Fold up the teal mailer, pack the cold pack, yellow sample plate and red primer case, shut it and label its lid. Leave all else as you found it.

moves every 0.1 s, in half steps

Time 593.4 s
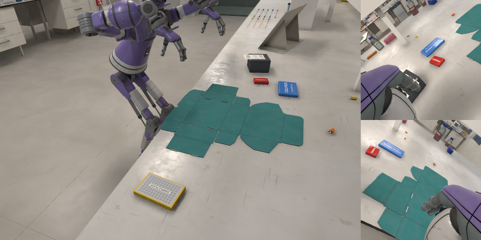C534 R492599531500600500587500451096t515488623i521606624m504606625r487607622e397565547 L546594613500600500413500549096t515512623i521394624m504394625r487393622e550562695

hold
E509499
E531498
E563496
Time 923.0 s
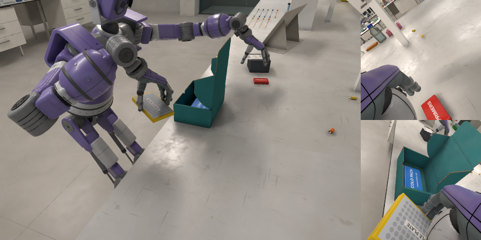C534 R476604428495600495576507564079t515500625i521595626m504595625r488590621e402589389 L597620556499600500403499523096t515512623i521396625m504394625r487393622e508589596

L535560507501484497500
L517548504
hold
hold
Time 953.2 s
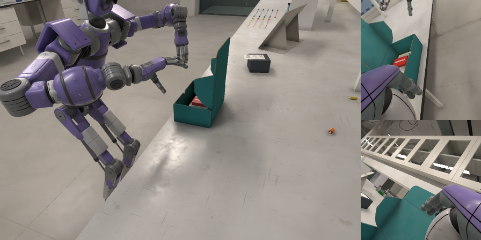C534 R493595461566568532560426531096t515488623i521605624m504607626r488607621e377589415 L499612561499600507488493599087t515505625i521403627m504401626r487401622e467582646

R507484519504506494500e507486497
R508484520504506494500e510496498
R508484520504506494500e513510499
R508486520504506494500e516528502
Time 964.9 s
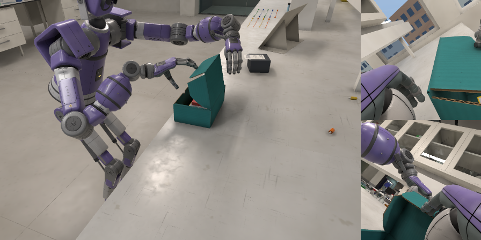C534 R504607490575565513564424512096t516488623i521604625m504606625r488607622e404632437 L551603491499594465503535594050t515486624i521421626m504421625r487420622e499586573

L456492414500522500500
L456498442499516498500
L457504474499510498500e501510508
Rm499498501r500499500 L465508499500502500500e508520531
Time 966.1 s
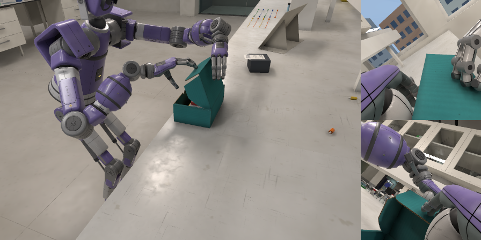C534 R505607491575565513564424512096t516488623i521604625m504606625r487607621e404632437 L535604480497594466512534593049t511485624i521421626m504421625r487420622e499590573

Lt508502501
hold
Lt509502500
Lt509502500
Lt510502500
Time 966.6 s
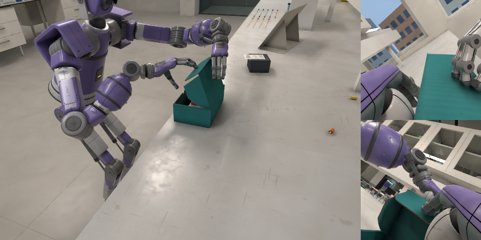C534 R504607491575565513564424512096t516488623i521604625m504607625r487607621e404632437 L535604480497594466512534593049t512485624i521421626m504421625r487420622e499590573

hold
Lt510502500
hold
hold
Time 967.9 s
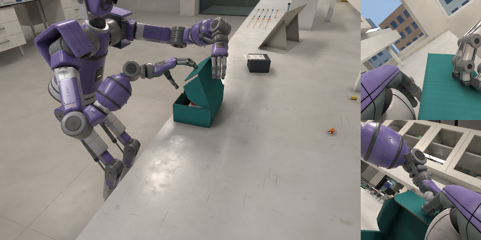C534 R504607491575565513564424512096t516488623i521604625m504607626r488606621e404632437 L535604480497594466512534593050t515486624i521421626m504421625r487420622e499590573

Rm499499500
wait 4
Lt509503500
Rr500500499
hold
hold
Rr499500500
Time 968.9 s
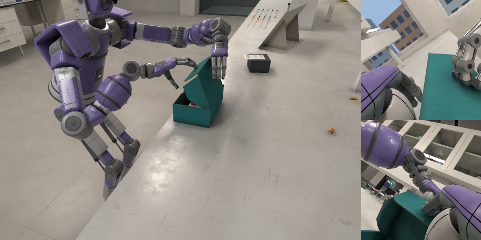C534 R504607491575565513564424512096t516488623i521604625m504606625r487607621e404632437 L535604480497594466512534593050t516486624i521421626m504421625r487420622e499590573

Lt508502501
hold
hold
L498504501
Lt507503500
Lt507503500
Rr500500501
hold
Lt507503500
hold
hold
Rr500499500 Lt506504500
hold
hold
Rr500499500 Lt506504500
hold
Rr500499499
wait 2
Lt505504500
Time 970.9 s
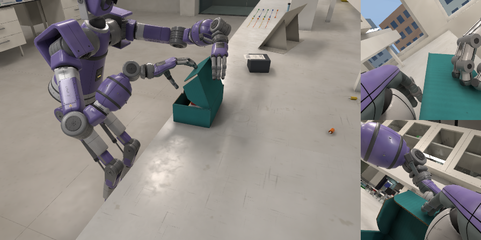C534 R504607491575565513564424512096t516488623i521604625m504606625r488607621e404632437 L535604480497594466512534593050t515486624i521421626m504421625r487420622e499590574

Rr500500501
hold
Rr500500501
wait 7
Lt505504501
hold
hold
hold
hold
hold
hold
R492510501501496504500r500500499 L494506502501492502500t505504500
R483518505500494506500 L491508504501486502500
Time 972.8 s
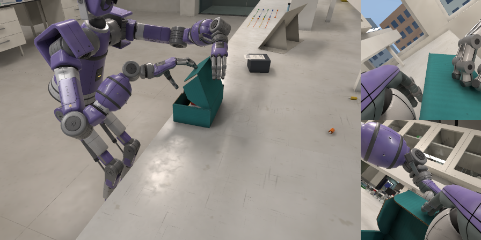C534 R504608491574565514564424512096t516488623i521604625m504607625r488607621e403631437 L535604481497594466510534594050t515486625i521421626m504421625r487420622e499590575

R477522507498494507500 L488510507501482502500
R479522506500494506500 L488510507498482501500
R488516503r499499501
R496508501
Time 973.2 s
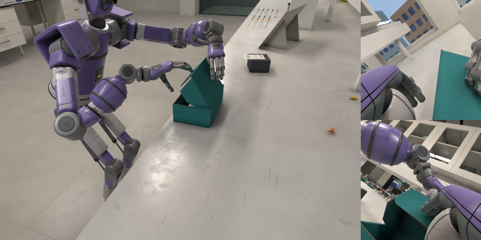C534 R499612492572568516566426515096t516488623i521604625m503606625r488608620e398631435 L533605482501594465500535594050t514486624i521421626m504421625r487420622e499592580

hold
Rm501500500
Rr499498502 L498504501501498502500t507504500
Rr499497502
hold
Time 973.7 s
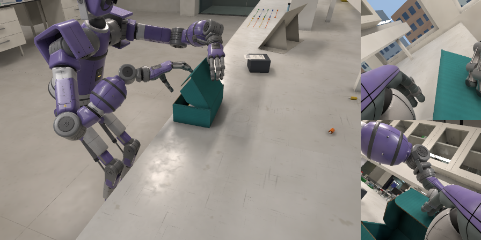C534 R499612492572567516566426515096t516488623i521604625m504606626r488608622e398631435 L533605482501594466499535594049t514485624i521421626m504421625r487420622e499592580

hold
hold
Rr499497500
hold
hold
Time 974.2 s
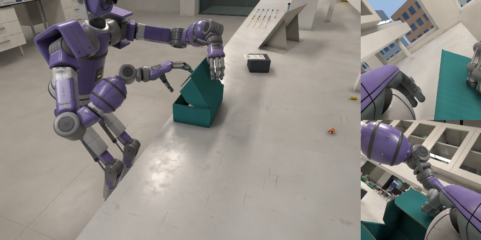C534 R499612492572568516566426515096t516488623i521604625m504606626r488607621e398631435 L533605482501594466499534594050t515486624i521421626m504421625r487420622e499592580

Rr498498501
hold
hold
Lt506504501
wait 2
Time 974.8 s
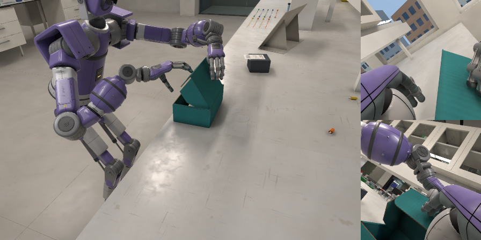C534 R499612492572568516566426515096t516488623i521604625m504606626r487607622e398631435 L533605482501594465499535594050t514486625i521421626m504421625r487420622e499592580

R499508498498496505500 L496508501501498502500
R496514495497492510500 L493512503501496502500
R492520497 L491514504501494502500
R489522500501496504500 L490516502499492503500t506505500
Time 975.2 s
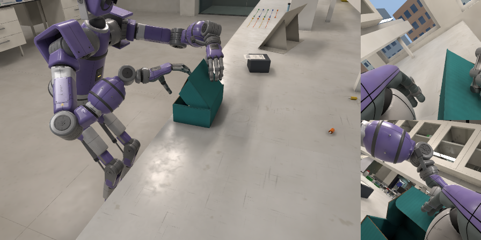C534 R497615492569570518568429519096t516488623i521604625m504606626r488605622e396628433 L531606482502594466496534594049t514485625i521421626m504421625r487420622e499593582

R488524503501498502500r498500500 L491516504499492503500
R491526504 L491518504501492502500
R492526501500498504500r498502499 L492518501501494502500
R493528498500494504500 L492518501500496500500e499502513
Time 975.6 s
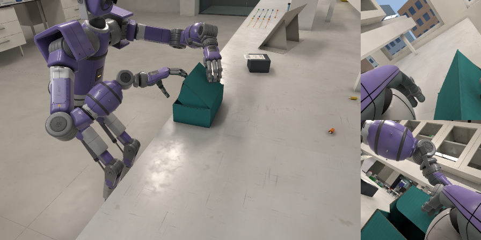C534 R494620493568571519568429520096t516488623i521604625m504606626r488604622e392630433 L530608483504594466492534594050t514486624i521421626m504421625r487420622e498595585

R497530497500492504500r498503499 L493518503
R497528497500492504500r498504499 L493518503
R497528497500492504500 L494518500
R499528496500492504500r498504499 L496518501
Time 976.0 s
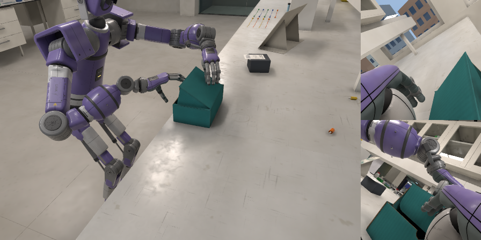C534 R493625492566572523568431524096t516488623i521604625m504606626r488605622e388627431 L528611483504594466492535593051t516487624i521421626m504421625r487420622e498595587

R500518496500496504500r498505499 L498514501
Lt504503500
Rr498505499
Rr498505499
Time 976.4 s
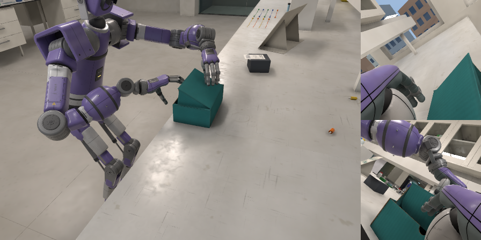C534 R493627492564573523568431525096t516488623i521604625m504606626r488606622e387626430 L528611483504594466492535593051t516487624i521421626m504421625r487420622e498596587

L500506500t503502501
hold
Rr498505499
Lt502502500
hold
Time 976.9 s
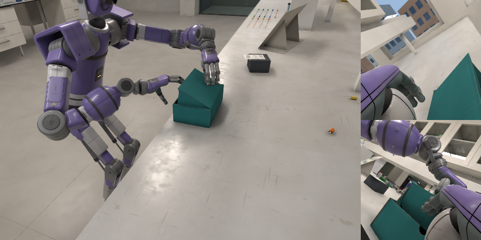C534 R493627492564573523568432525096t516488623i521604625m504606626r488606622e387626430 L528611484504594466492535593050t516486625i521421626m504421625r487420622e498596587

hold
R504500500r498505498 Lt502502500
hold
Lt502501500
hold
Rr498505499
Lt502501500
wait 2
R502500499 L500508500
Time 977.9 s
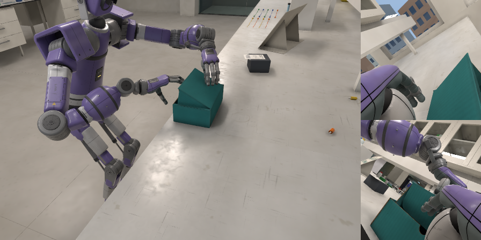C534 R493627492564573523568432525096t516488623i521604625m504606626r487607622e387627431 L528611484504594466492534594050t515486624i521421626m504421625r487420622e498596587

R498508501499498503500 L498516501
R490512502500496504500 L494524502
R475502503 L493528503
R467488502500496500500 L492528501t502502501
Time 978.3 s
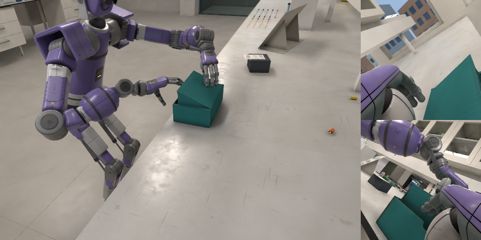C534 R490629493562574524569433526096t516488623i521604625m504606626r487607622e385625430 L527614484504594466492534594048t515484624i521421626m504421625r487420622e497597589

R464478495504490499500r499504498 L494528500t502503501
R468472485507484497500 L496528500
R470470478508482499500r501497501 L498528501t502503501
R472470477506482500500 L496526501
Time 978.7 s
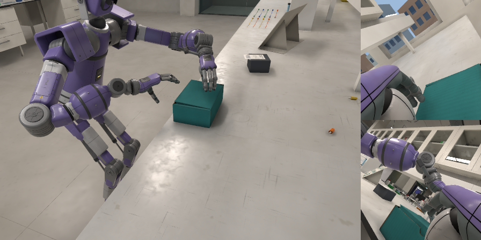C534 R482623490561572533566431530096t516488623i521604625m504606626r486610620e378613423 L526619484504594466492534594050t515486625i521421626m504421625r487420622e497600590

R483480485504490500500r501497501 L498516501
hold
Rr501499500 L500510500t502503500
Lt502504500
hold
